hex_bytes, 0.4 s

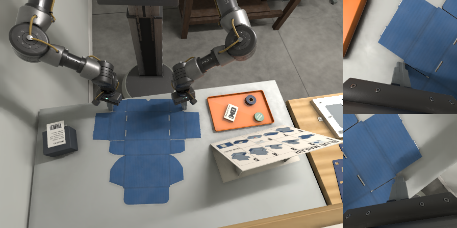R -280 896 365, -14 96 -26, -95 -6 30, 0. L 110 896 376, 16 95 -25, -93 6 -36, 0. Base. Camera 910, 4 94 35, 100 -4 0

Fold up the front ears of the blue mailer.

82881078BA1A73489FFEE8237F77865DE72C767FFE800800800
